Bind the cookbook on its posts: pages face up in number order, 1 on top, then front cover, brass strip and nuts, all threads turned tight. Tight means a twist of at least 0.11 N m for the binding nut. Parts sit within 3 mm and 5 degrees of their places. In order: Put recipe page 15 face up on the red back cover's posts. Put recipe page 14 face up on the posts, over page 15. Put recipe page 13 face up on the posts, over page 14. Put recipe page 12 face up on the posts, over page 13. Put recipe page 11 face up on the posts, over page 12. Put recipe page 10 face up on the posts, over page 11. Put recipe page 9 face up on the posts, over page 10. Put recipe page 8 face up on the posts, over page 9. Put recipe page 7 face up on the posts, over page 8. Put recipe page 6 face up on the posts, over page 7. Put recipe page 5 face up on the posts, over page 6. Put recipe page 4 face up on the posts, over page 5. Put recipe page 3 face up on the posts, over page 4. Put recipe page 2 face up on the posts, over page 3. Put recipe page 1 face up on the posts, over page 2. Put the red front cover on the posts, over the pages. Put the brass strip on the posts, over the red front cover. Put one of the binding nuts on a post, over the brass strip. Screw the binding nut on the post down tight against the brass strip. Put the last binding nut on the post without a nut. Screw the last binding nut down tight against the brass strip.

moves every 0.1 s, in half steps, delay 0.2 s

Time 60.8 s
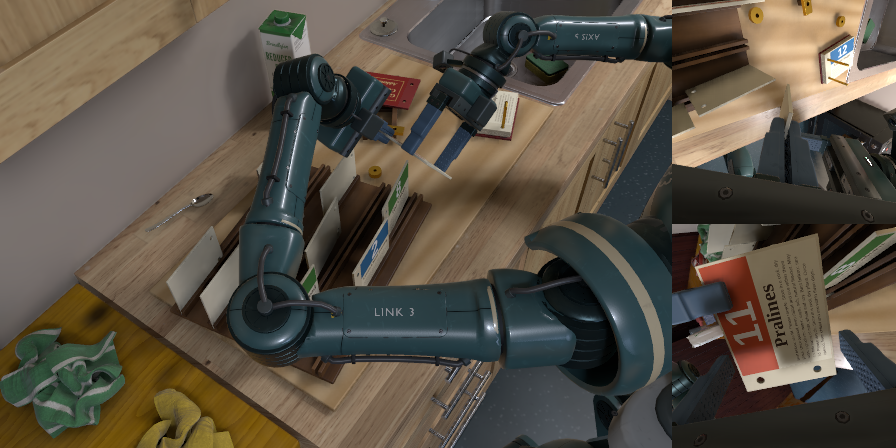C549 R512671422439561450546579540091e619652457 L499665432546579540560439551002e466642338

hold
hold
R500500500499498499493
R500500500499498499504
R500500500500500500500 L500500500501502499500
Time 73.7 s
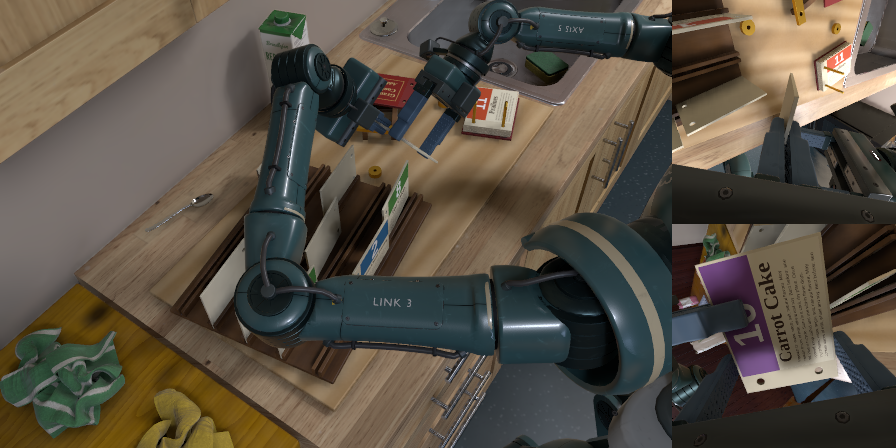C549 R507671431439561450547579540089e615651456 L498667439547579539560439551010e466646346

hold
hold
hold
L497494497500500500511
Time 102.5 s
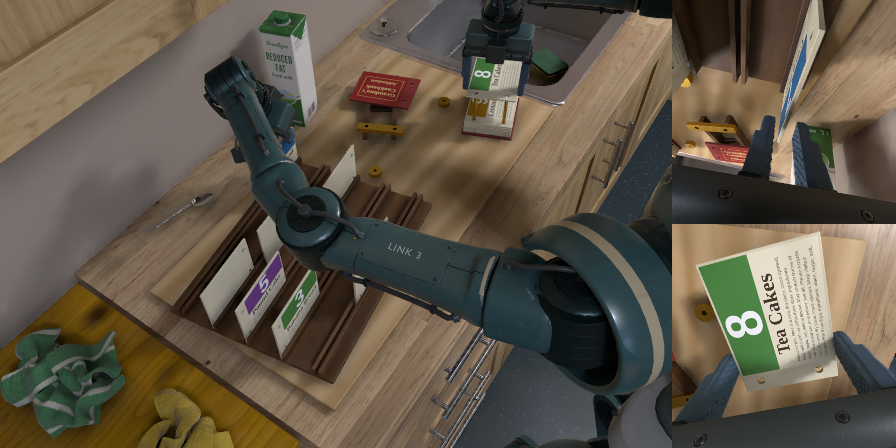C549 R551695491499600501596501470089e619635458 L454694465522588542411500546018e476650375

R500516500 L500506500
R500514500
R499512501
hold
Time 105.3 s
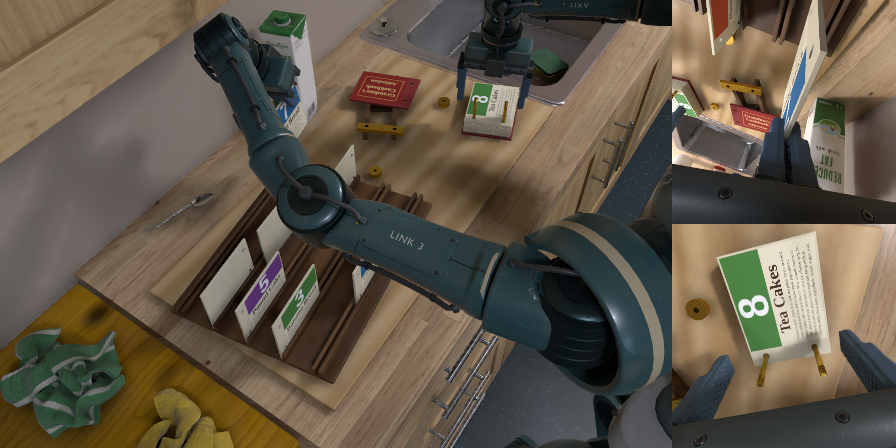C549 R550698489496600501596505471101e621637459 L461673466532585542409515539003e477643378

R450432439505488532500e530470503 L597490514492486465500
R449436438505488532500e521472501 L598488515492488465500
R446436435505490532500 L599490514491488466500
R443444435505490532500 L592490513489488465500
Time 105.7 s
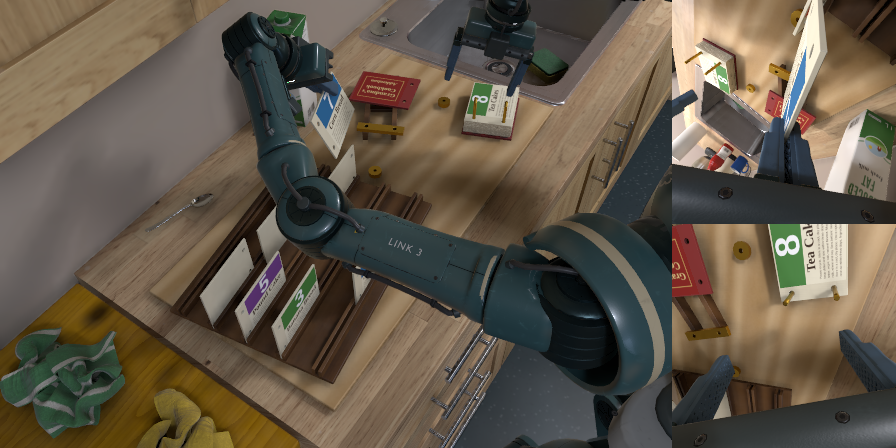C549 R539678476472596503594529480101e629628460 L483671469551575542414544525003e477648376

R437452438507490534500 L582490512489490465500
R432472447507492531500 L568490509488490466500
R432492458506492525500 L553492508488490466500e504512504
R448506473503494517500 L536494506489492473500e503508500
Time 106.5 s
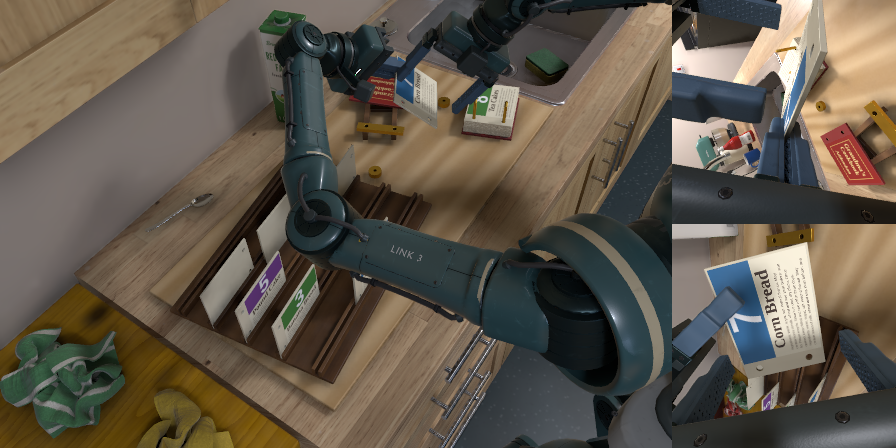C549 R516667457439579505579561493101e625628459 L510667473573555541438579506003e479654378

hold
R496508502
R489516503501500501500
R486520503
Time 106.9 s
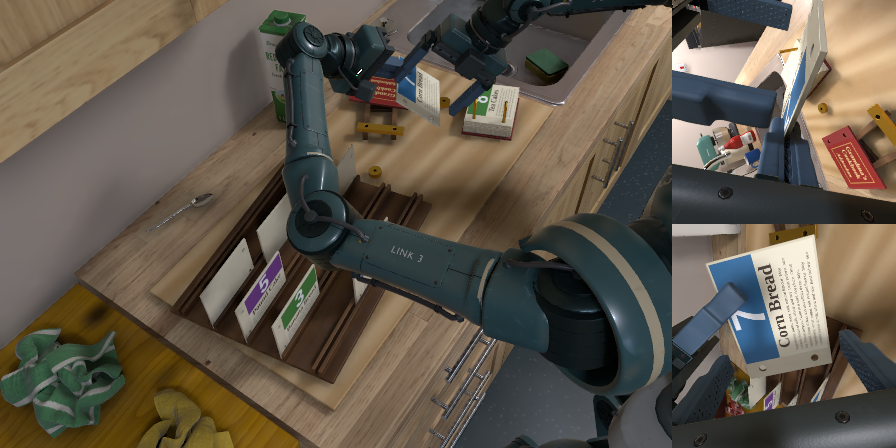C549 R516667457438579505578562493101e625628459 L510668473573554541439579505003e479655378

R486516503500500500483
R490510502500500500500
hold
hold
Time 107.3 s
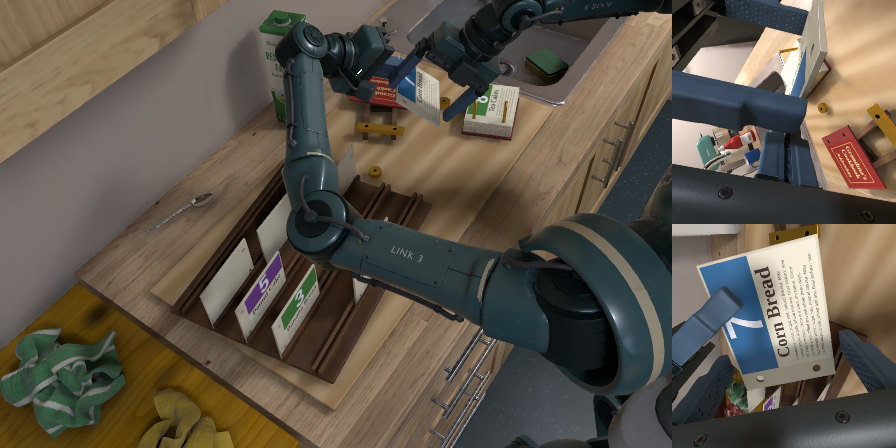C549 R513671458438578505578562493100e622630458 L510668473573554541439579505003e479654378

hold
hold
R500502500500500500493
R500502500500500500504
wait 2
L500498500500500500510
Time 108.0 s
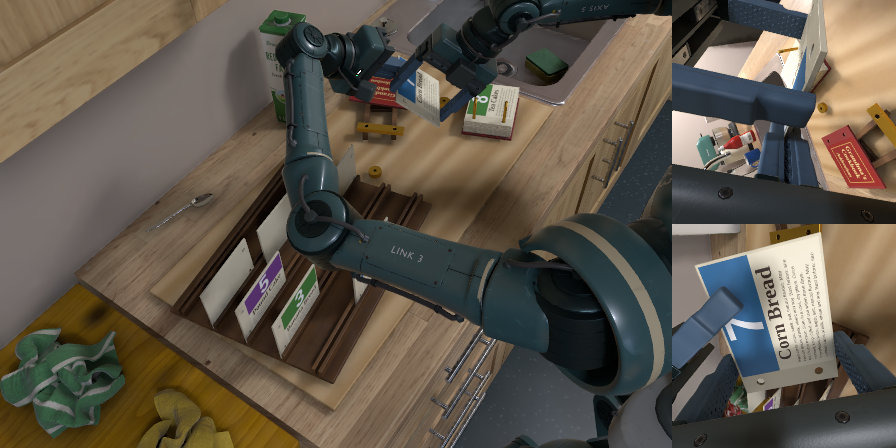C549 R512672458438578505578562494089e622631458 L510668473573555541438579505003e479655378

hold
hold
R500498500
hold
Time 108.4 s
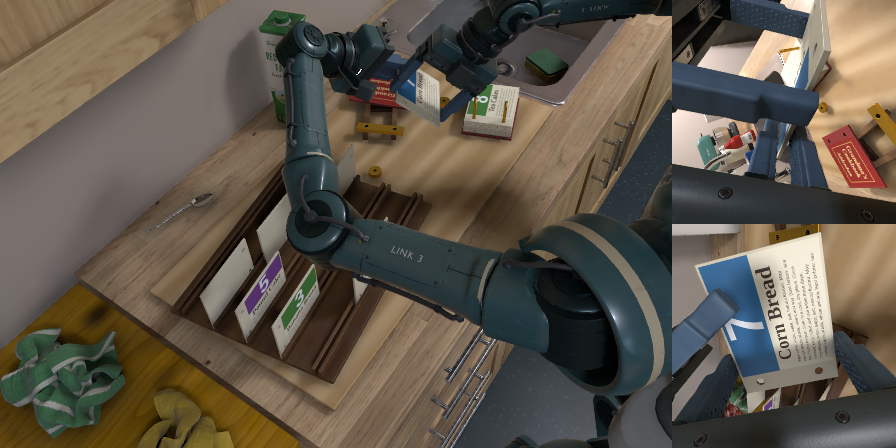C549 R513672458438578505578562493089e622631458 L510667473573555541438579505013e478654378

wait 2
L491494495500500500511
L481486488
L463472478
R501500501 L448462470
R507504507498502496500 L441456466
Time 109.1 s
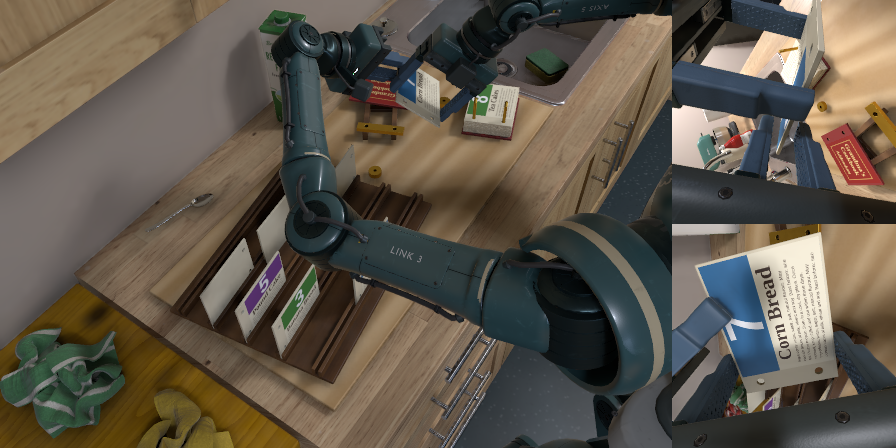C549 R513672458438578505578562493089e622631458 L507665471573555541438579505024e477653376

R517508514497502492500 L441458466
R532514530497504483500 L448470468500502503500
R547520544494506475500 L456486465500504508500
R560526553492508471500 L458508455499506518500
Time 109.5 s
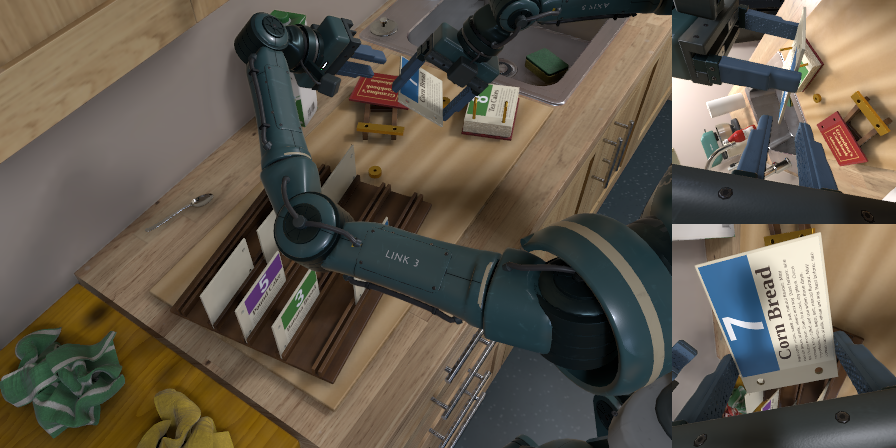C549 R515673460442581505581558492089e623631458 L494656464573554541438579505024e475649373

R568530562493510469500 L452524443498508526500e480488457
R571530564495510468500 L444532431498512531500
R573532566493510466500 L435536420497514535500
R570536563495510468500 L435538417495514534500
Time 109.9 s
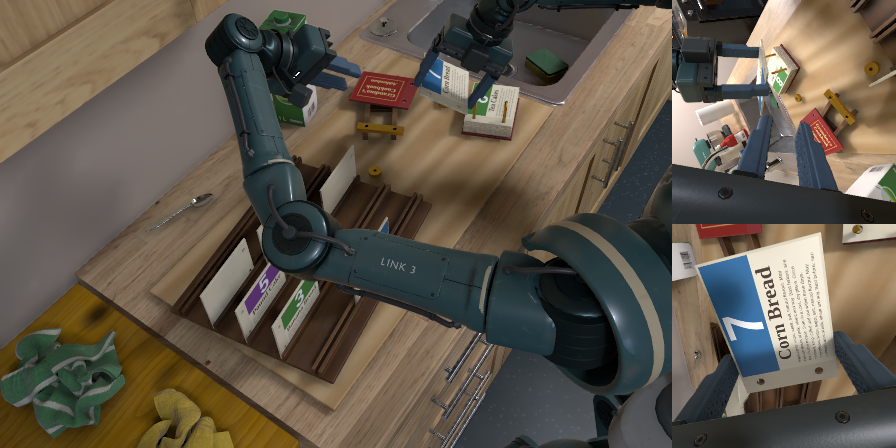C549 R527678471459591504590541484089e624631459 L485658455568563538430571508024e472647367

R570542563496510469500 L434538418495516534500
R565542556496510469500 L432536417495516534500
R552536547496508472500 L435534417494516533500
R538524533498506479500 L434536416492518531500
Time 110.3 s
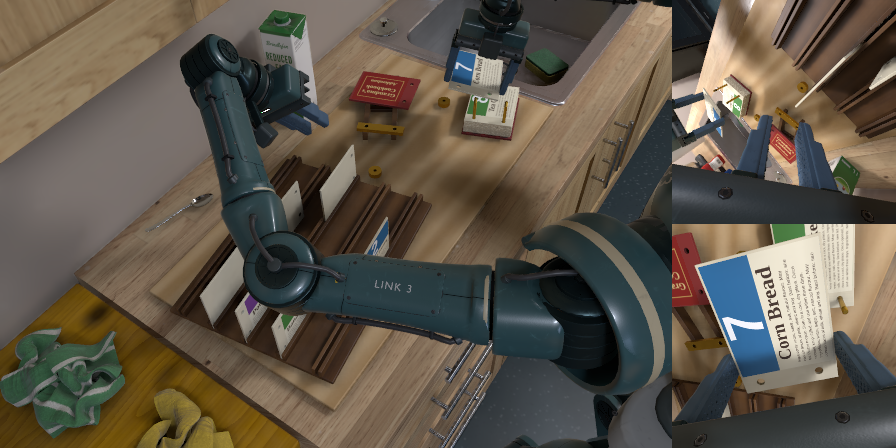C549 R545687487485599501596515475089e622633459 L469667435550582528413547516024e467646351

R523512519501504487500 L434536418491518530500e494490445
R510504510501502493500 L434534418490518531500
L432532417490518531500
L431538416490520531500
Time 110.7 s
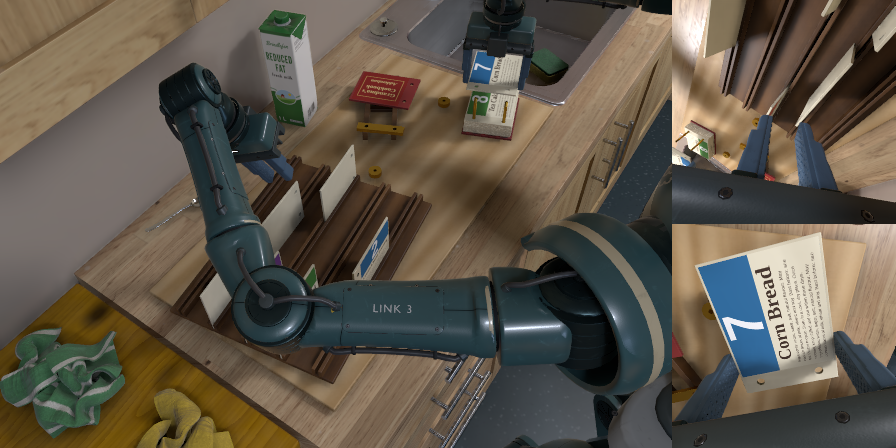C549 R552692493499600500596502471089e619634458 L456674418535592519408530525024e466645342

L434542418488520530500
L441540425488518527500
L449536435488516524500
L462526453491512519500
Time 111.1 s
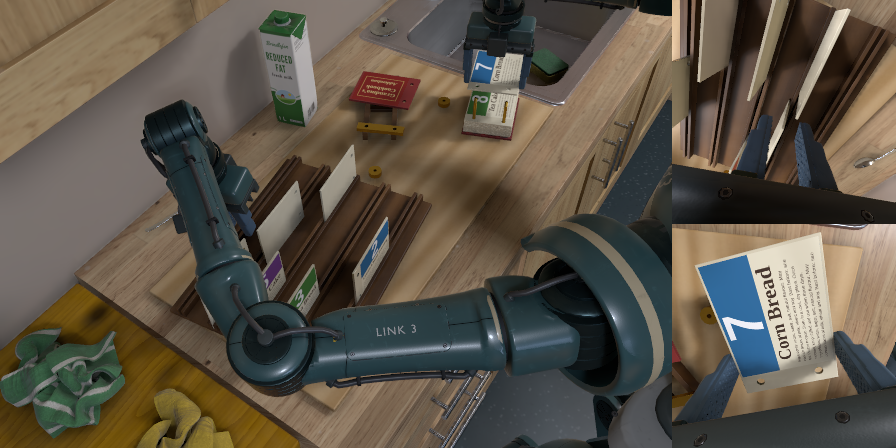C549 R552692493500600501596500471089e618635457 L440683397512599506408508539024e466645327

L477514472493506510500
L490504488
L497500497499500501500
hold
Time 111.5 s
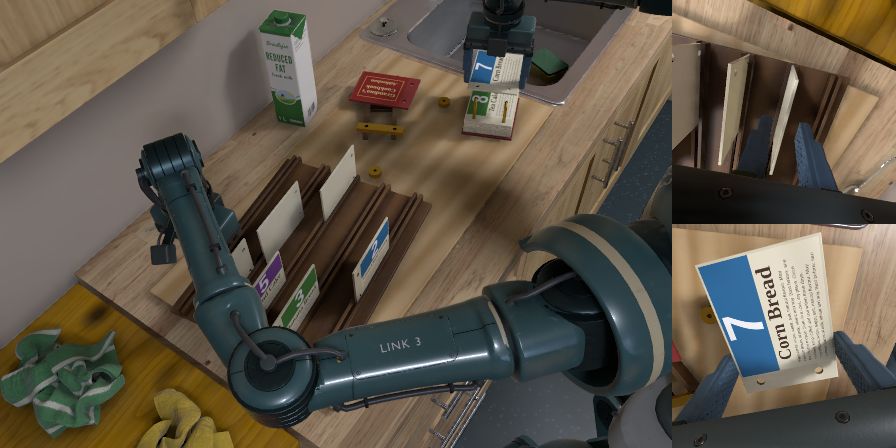C549 R552692493500600501596501471089e618635457 L433687388500600500411501546024e467645323

hold
L500500500
L500502500500500500494
R498506496 L500514500
R497514492 L500526503
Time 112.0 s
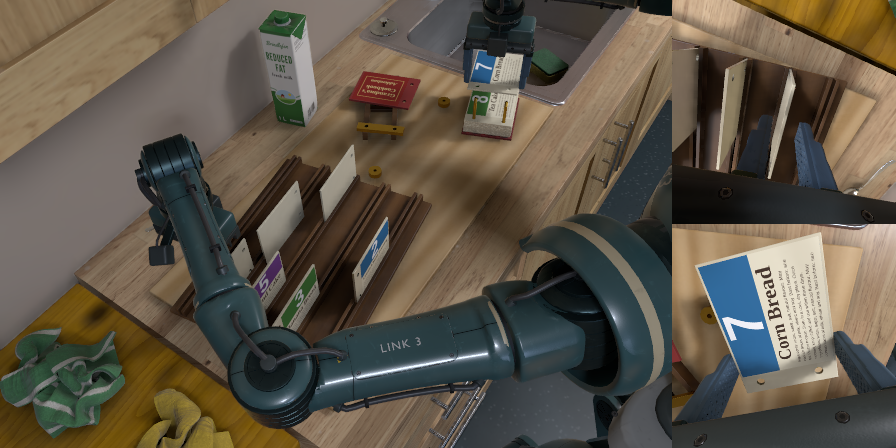C549 R552692493500600501596501471089e618635457 L432687388500600500411500546024e467645323

R498516490 L500536503
R497514492 L500540503
R498514496 L501534501
R499516499 L500520500501502499482
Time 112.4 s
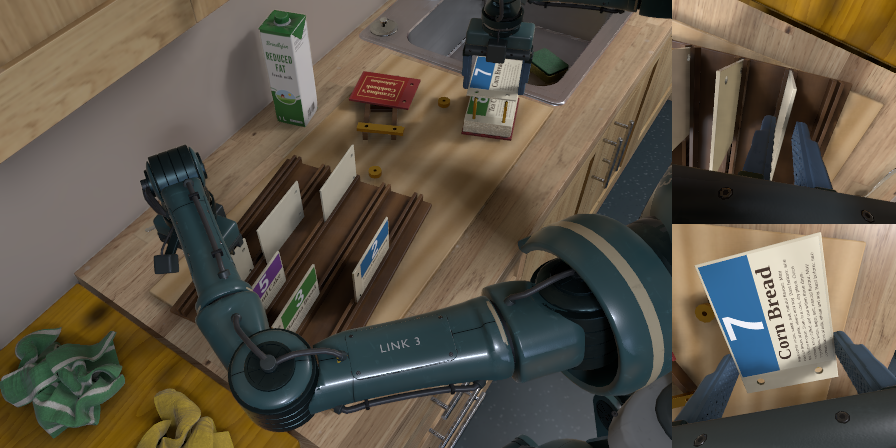C549 R551694491500600501596501471089e619635458 L432694389500600499411500546018e467646323

R500516500 L500510500
R500516500 L500506500500500500500
R500514500
R500512500
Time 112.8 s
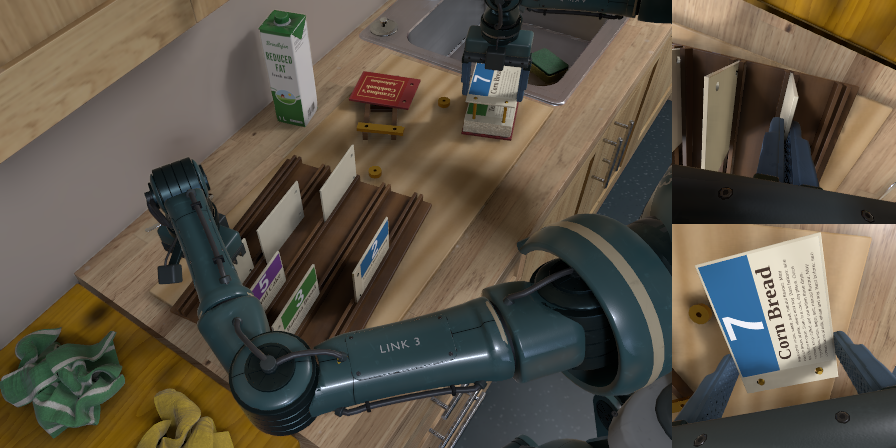C549 R551698491500600500596500471089e619637458 L432698389500600500411500546003e467647323

R500508500
hold
hold
hold
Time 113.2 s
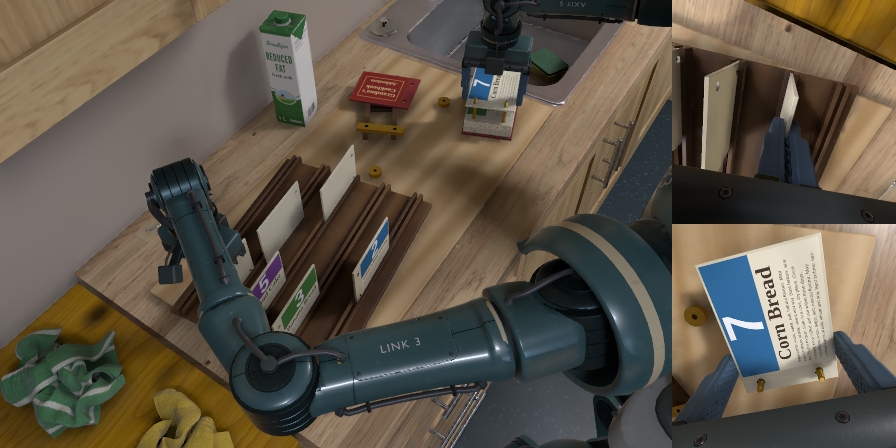C549 R551700491500600501596501471089e619638458 L432698389500600500411500546002e467647323

R500508500 L500494500
R500516500 L500480500
R500524500 L501456501
R500526500 L500440500
R500524500 L500434500
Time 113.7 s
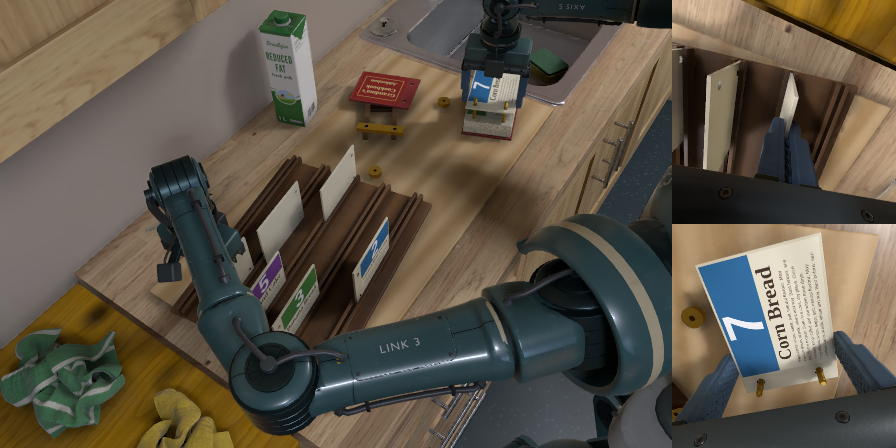C549 R551702491500600500596500471089e619639458 L432696389500600500411500546002e467646323

R499518499500500500512 L500436500
R499510499 L500450500
R500504500 L500470500
L500486500
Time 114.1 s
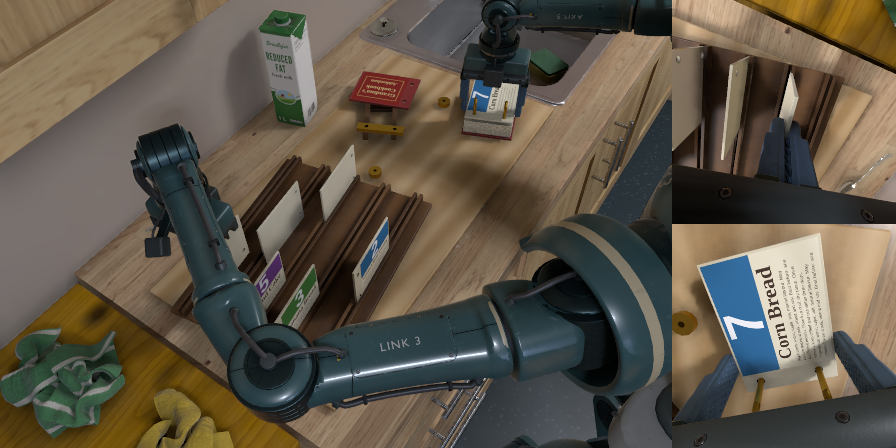C549 R551707491500600500596500471100e618642458 L432681389500600500411500546002e466644325

hold
hold
R500492500 L503490500501508499500
R500484500 L507478504504516496500
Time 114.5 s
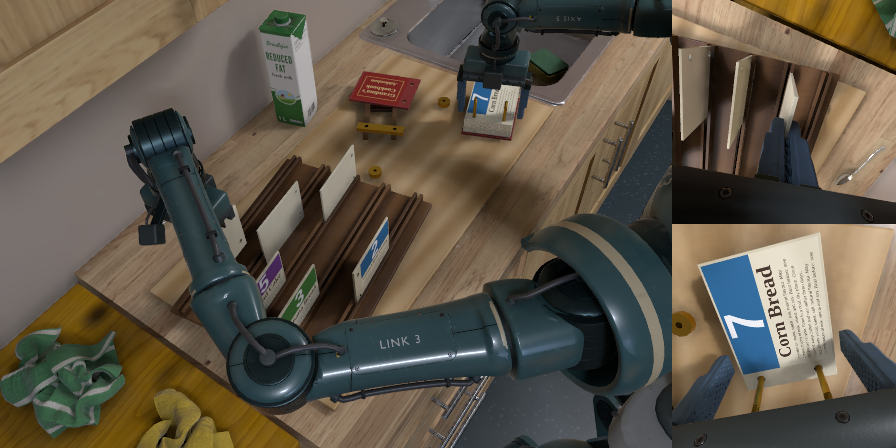C549 R551708491500600500596500471101e618642458 L433678389500600500411501546002e466644326

R499468499499498501500 L514480508507526496500e500492497
R498456496497494503500 L519488512508532494500e500494494
R495448490493488507500 L526492516510536493500e499498499
R491446483490484513500 L532496519511536491500e500502497
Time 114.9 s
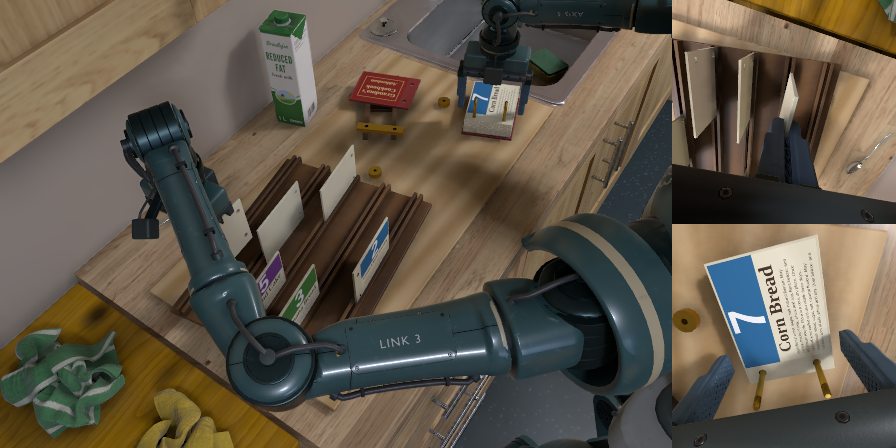C549 R551702491499600500596501472101e619639458 L435674390503600503419501559002e466643326

R491452478489482514500 L540496521513536493500e501500496
R488464472491480516500 L546496524511536494500e500500497
R485474466489478517500 L552496530511536494500
R483482462491478516500 L559496534513536495500
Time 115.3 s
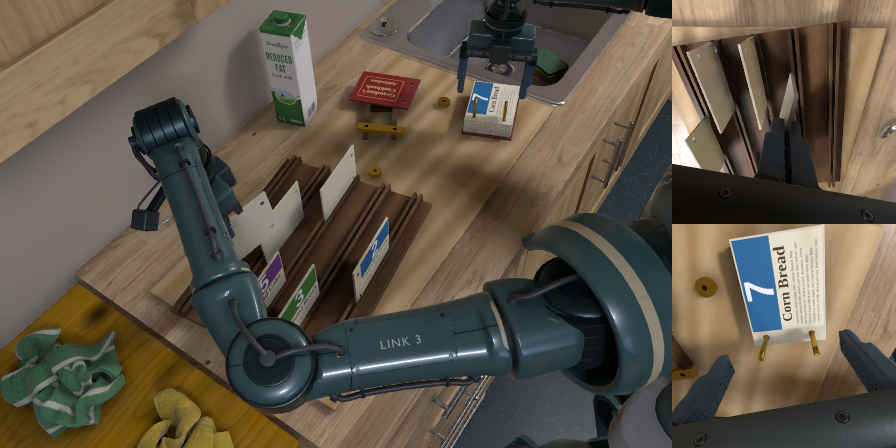C549 R549692487490599492598508484101e624636459 L442673395511599510439499579002e467643325

R482482455491480516500 L566494538515536495500
R480478451491480519500 L569494538515536495500
R477476446491480519500 L573494542514536497500
R476476441493480519500e517498502 L576492544514534497500
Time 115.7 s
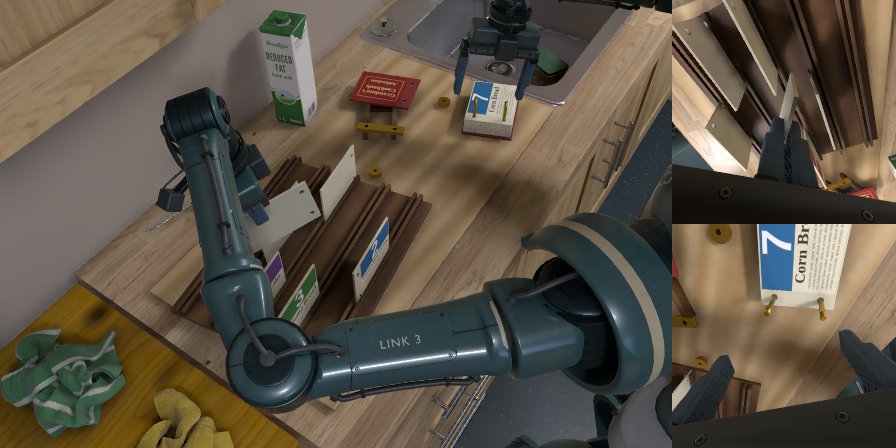C549 R546688479481597484598519497101e626636460 L454672401517597515459493591002e466643326

R476474438493482519500 L579492544517534497500e496498521
R476472438493482519500 L578492543517534497500
R474472437494480521500 L578492543518534498500
R476474438494482521500 L575494543518534498500
